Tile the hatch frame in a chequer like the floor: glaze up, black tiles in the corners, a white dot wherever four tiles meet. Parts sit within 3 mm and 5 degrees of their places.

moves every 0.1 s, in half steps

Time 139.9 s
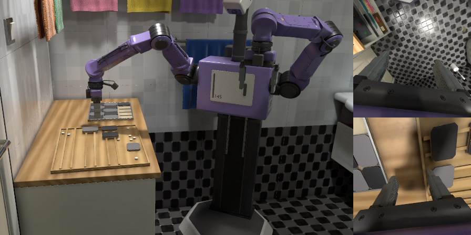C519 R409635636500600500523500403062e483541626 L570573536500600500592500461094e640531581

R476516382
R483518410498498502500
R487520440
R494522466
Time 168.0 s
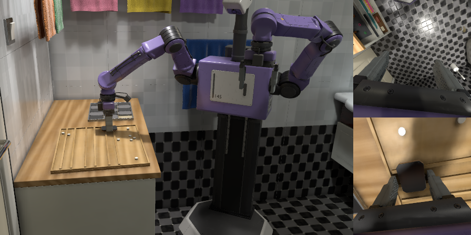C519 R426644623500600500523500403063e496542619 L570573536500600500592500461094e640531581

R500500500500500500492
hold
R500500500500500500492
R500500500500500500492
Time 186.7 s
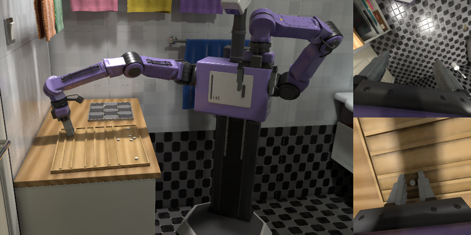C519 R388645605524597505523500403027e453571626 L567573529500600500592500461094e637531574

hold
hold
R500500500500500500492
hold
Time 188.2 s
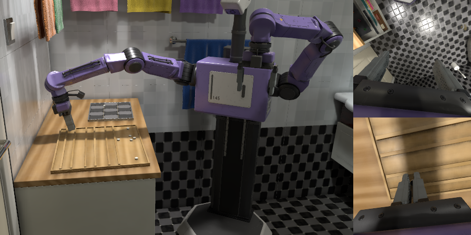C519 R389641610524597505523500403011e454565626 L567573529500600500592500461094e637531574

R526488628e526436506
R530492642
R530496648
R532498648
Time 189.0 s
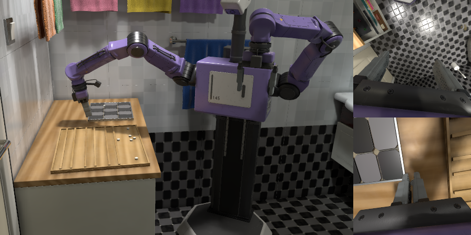C519 R398639654524597505523500403011e458550633 L567573529500600500592500461094e637531574

R530500650e487486542
R530500648e483490546
R532502648e481494550
R532502646e479498552
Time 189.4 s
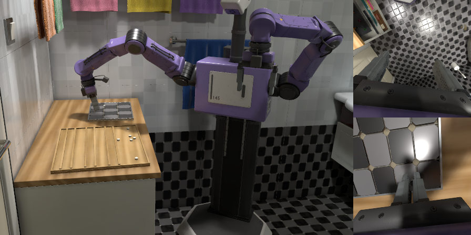C519 R402639678524597505523500403011e456547640 L567573529500600500592500461094e637531574

R530504634e477504552
R526504616e479506548
R519506588e483508538
R513508560
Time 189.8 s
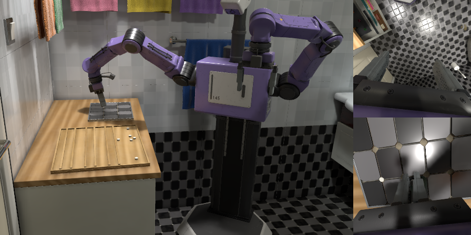C519 R406640697524597505523500403011e452548648 L567573529500600500592500461094e637531574

R506512534
R504516516
R500514506
hold
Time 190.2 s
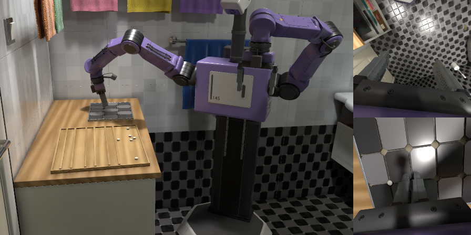C519 R407642701524597506523500403011e451549650 L567573529500600500592500461094e637531574

hold
hold
hold
R500506498
R500512498
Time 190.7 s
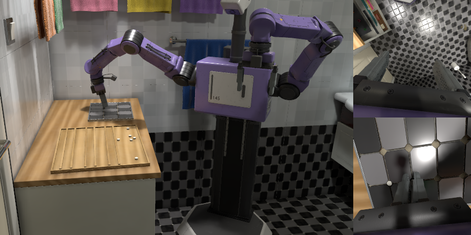C519 R407643701524597506523500403011e451550651 L567573529500600500592500461094e637531574

R500514498498502500500
R500512500498502500511
hold
R500504500500500500500
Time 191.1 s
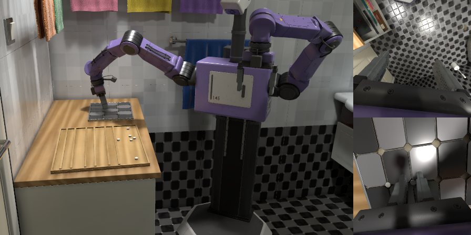C519 R407645701524597505522499403022e450550651 L567573529500600500592500461094e637531574

hold
hold
hold
R500486500
R502474498500500500505
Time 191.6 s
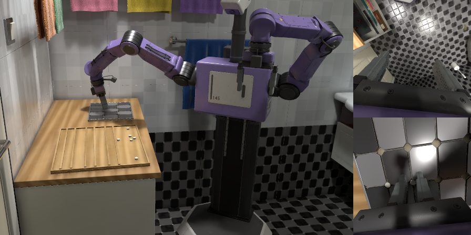C519 R407645701524597505523500403022e450550651 L567573529500600500592500461094e637531574

R506468486
R514472468500500502500
R527480434500500504500
R539486401e553466427
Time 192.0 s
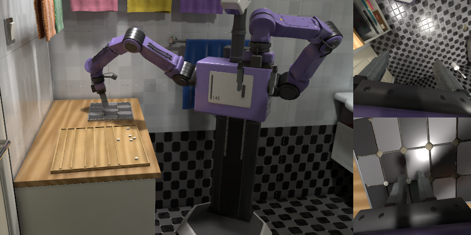C519 R409640697523597505523500403027e454547648 L567573529500600500592500461094e637531574

R548492375498500506500e567464415
R554496363498500506500e575466411
R556498357498500506500e583468417
R558498357498500506500e587472423
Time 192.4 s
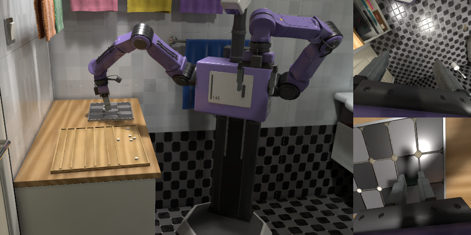C519 R416639676519598505523500403027e465541634 L567573529500600500592500461094e637531574

R558500357e591476429
R558500355498500506500e595482435
R558500355e595486443
R558500353496500506500e597490449
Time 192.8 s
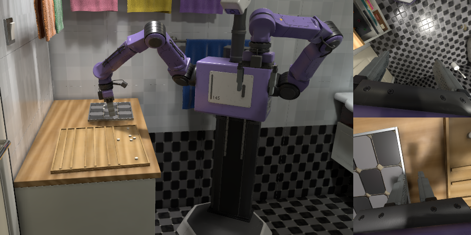C519 R425639654516599505523501403027e480538622 L567573529500600500592500461094e637531574

R556500355496500506500e595494455
R556500353496500506500e595498461
R556500355e592498469
R558500353498500504500e578488489
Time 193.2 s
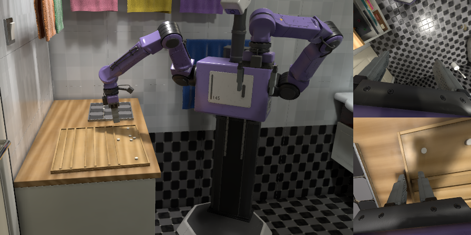C519 R434639631512599504523501403027e495537615 L567573529500600500592500461094e637531574

R558500353498500506500e560478509
R556500353496500506500e544470521
R556498353496500506500e528472526
R556498353496500506500e514478524
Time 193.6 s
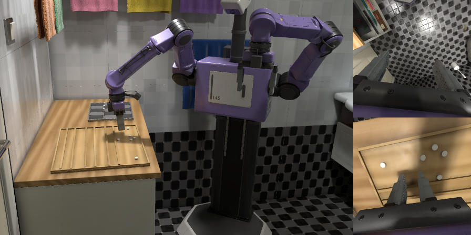C519 R443640608509600503523501403027e504534617 L567573529500600500592500461094e637531574

R556498351496500506500e504484518
R556498349496500506500e496492510
R556498349496500506500e492500500
R556498351496500506500e490510490
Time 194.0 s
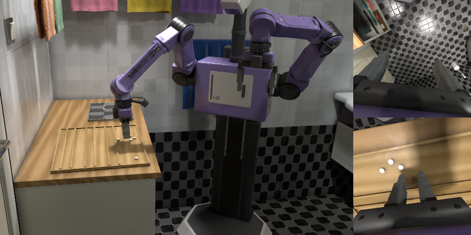C519 R452640585506600503523501403027e505532618 L567573529500600500592500461094e637531574

R556498353496500506500e486518482
R556500355496500506500e490528472
R552502367496500506500e492534468
R544502383e492534468
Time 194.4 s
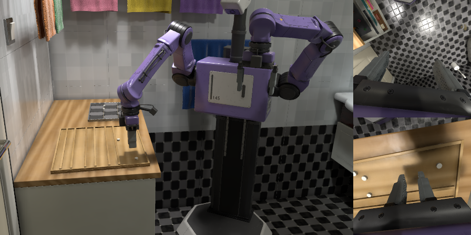C519 R461640562502600502523501403027e503536614 L567573529500600500592500461094e637531574

R533504414e492528474
R523504440498500502500e494522480
R512512466e498516486
R506516484
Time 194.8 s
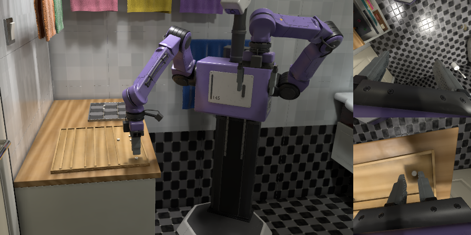C519 R465641550500600501523501403027e502541611 L567573529500600500592500461094e637531574

hold
hold
hold
hold
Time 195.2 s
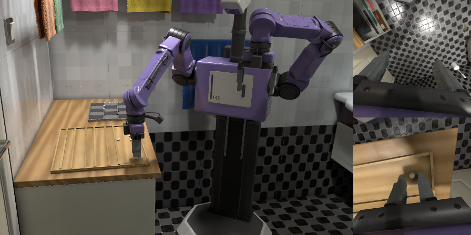C519 R466642550500600501523500403027e502542610 L567573529500600500592500461094e637530574

R498512500498500500500
R498520500
R498524502
R500520502
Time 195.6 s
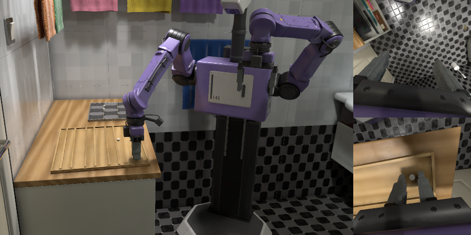C519 R465645550500600500523500403027e502542609 L567573529500600500592500461094e637530574

R500512500
R500506500
hold
R500500500500500500492
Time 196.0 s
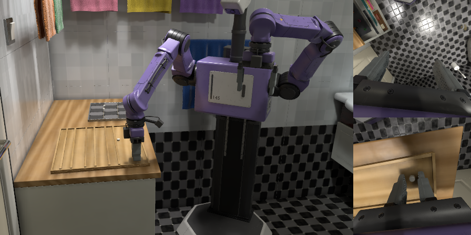C519 R465646550500600500523500403025e501543609 L567573529500600500592500461094e637530574

R500500500
R500500500500500500492
hold
R500500500500500500495
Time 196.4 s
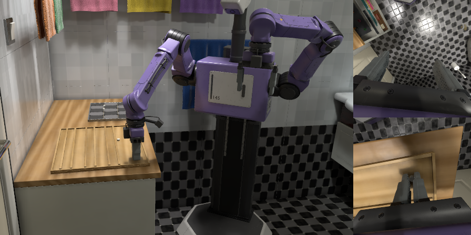C519 R465646550500600500523500403011e501543609 L567573529500600500592500461094e637530574

hold
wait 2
R500486500
R500474502
R494466514
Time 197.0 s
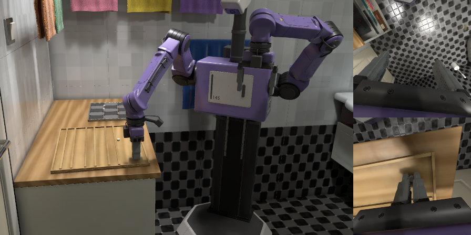C519 R465645550500600500523500403011e502542609 L567573529500600500592500461094e637530574

R486468532
R473474566
R459480597
R448486623
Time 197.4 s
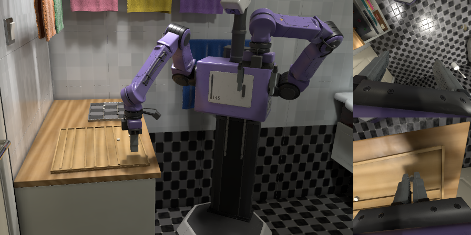C519 R462640558500600499523499403011e501537614 L567573529500600500592500461094e637530574

R444492637
R442496641
R442500643
R442500643
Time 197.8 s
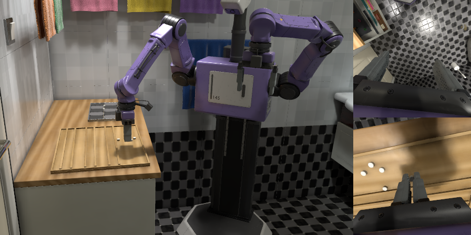C519 R453639580500600499523499403011e497529625 L567573529500600500592500461094e637530574

R442500643
R442500643
R442500643
R440502643
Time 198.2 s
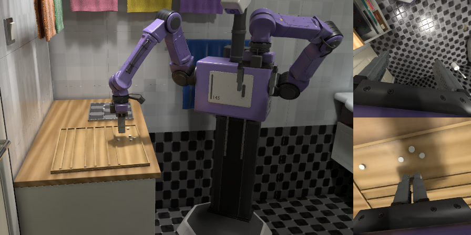C519 R443639602501600499523499403011e491524636 L567573529500600500592500461094e637530574

R440500643
R440500643
R440500643e471494558
R440502643e477500540
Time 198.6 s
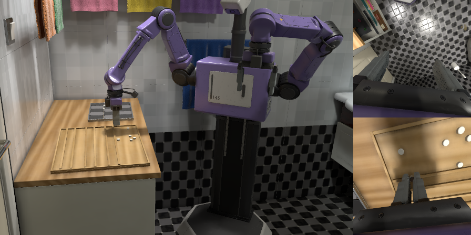C519 R434639625501600499523499403011e485522648 L567573529500600500592500461094e637531574

R440500643e478506520
R438500643e476510506
R438498643e470514498
R438498645e462520495
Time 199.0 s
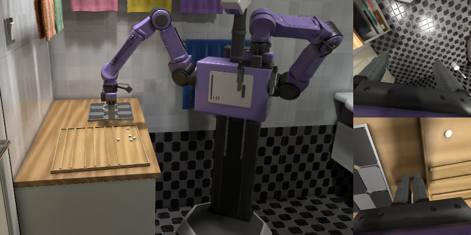C519 R424640647501600499523499403011e481523651 L567573529500600500592500461094e637531574

R438498645e454526495
R436500645e446532499
R436502641e440534515
R442504631e440536519
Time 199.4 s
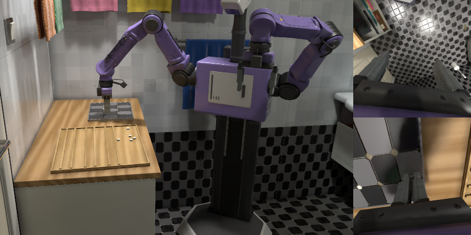C519 R415640669501600499523499403011e473527652 L567573529500600500592500461094e637531574

R450506615e446532525
R463508587
R473510560
R484514534
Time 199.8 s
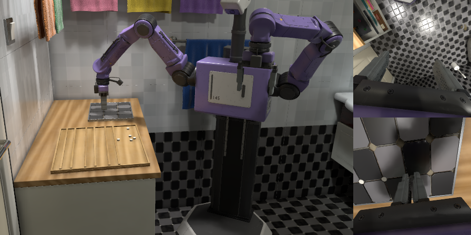C519 R408641685501600499523499403011e465532656 L567573529500600500592500461094e637531574

R492516516
R498514506
hold
hold
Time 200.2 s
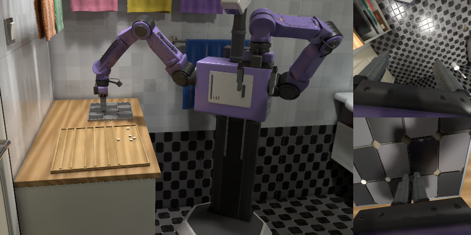C519 R407644687500600500523499403011e463533657 L567573529500600500592500461094e637531574

hold
hold
R500504500502500500500
R498510500
R498512500
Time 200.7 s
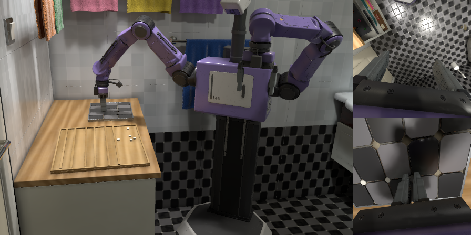C519 R407645687500600500523500403011e463534657 L567573529500600500592500461094e637531574

R498510498500500502511
hold
hold
R502500500500500500500
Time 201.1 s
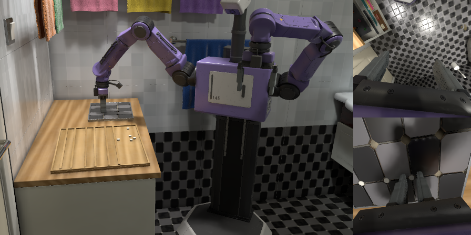C519 R407645687500600500523500403022e462534657 L567573529500600500592500461094e637531574

hold
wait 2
R500486500
R500474498500500500505
R506468486
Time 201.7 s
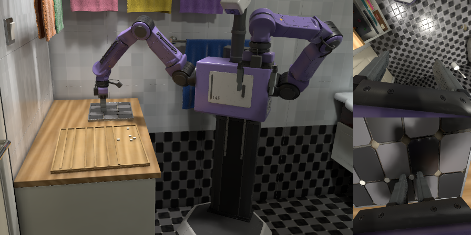C519 R407644687500600500523500403026e463534657 L567573529500600500592500461094e637531574

R514472470
R527478436
R539484403
R548490377
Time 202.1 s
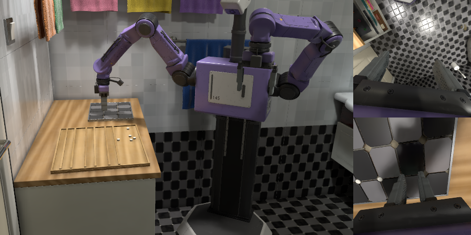C519 R410640679500600500523501403027e468530652 L567573529500600500592500461094e637531574

R554494365
R556496359
R558498359e567492427
R558500359e569496429
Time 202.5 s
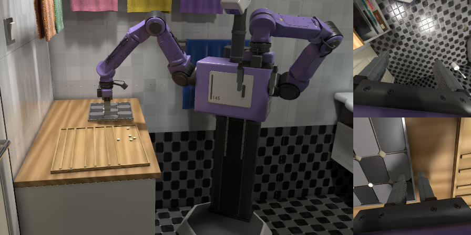C519 R419639657499600501523501403027e479527640 L567573529500600500592500461094e637531574

R558500357
R558500357
R558500357
R558500357
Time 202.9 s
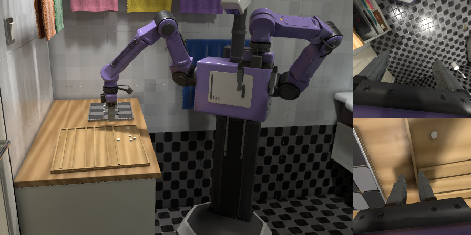C519 R428639635499600501523501403027e490528630 L567573529500600500592500461094e637531574

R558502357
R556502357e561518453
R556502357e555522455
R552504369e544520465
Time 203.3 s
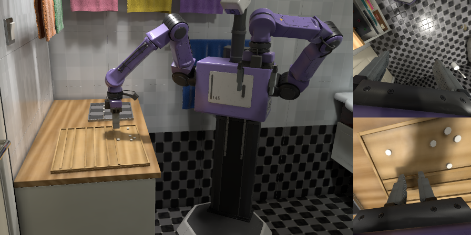C519 R437640612500600501523501403027e500530622 L567573529500600500592500461094e637531574

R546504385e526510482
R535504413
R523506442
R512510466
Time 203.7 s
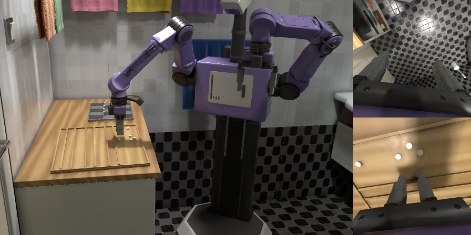C519 R443640597500600501523501403027e504532619 L567573529500600500592500461094e637531574

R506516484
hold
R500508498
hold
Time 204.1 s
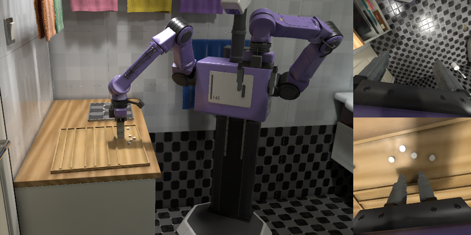C519 R444642595500600501523501403027e503533618 L567573529500600500592500461094e637531574

hold
hold
R526500478e506494506
R549500457e510488512
R563498443e516488514
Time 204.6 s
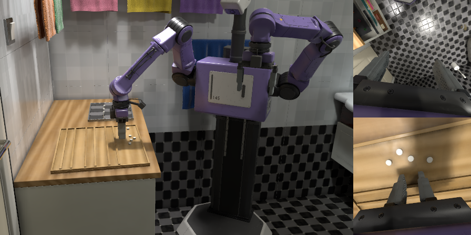C519 R447643592500600501523501403027e504532619 L567573529500600500592500461094e637531574

R561498445e514490512
R545498461
hold
hold
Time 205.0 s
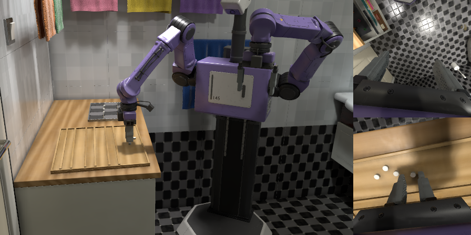C519 R455642585500600501523501403027e506531620 L567573529500600500592500461094e637531574

hold
hold
hold
R500510500498500498500
R500520500
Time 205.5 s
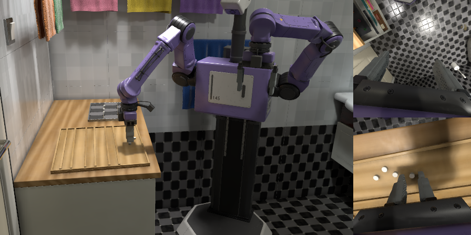C519 R455643585500600500523500403027e506531620 L567573529500600500592500461094e637531574

R498524500
R498520500
R500512498
R500506500
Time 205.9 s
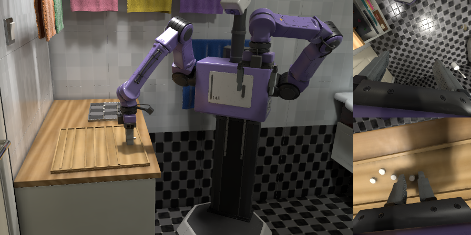C519 R455646585501600500523499403027e504532619 L567573529500600500592500461094e637531574

hold
R500500500500500500492
hold
R500500500500500500492
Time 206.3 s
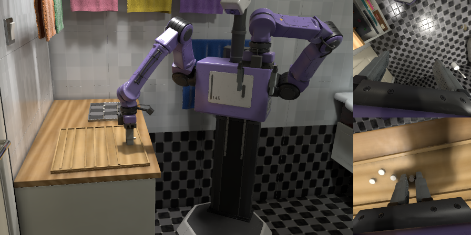C519 R455646585501600500523499403019e504532619 L567573529500600500592500461094e637531574

hold
R500500500500500500495
hold
hold
hold
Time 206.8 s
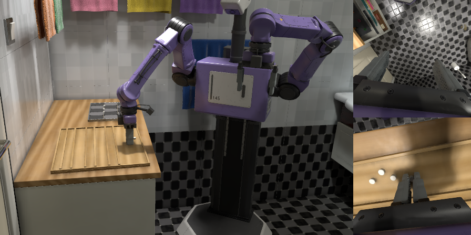C519 R455646585501600500523499403011e504532619 L567573529500600500592500461094e637531574

R500486500
R500474504
R494466514
R484470530
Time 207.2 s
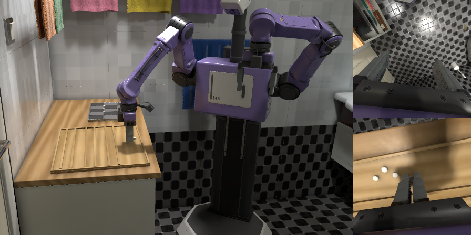C519 R454643586501600499523499403011e505531621 L567573529500600500592500461094e637531574

R469476562
R453482593
R440486617
R434492631
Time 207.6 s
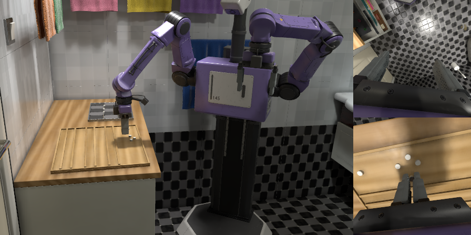C519 R447640600501600499523499403011e501527627 L567573529500600500592500461094e637531574

R432496635
R434500637e453486545
R432500637e451490545
R432502637e449494547
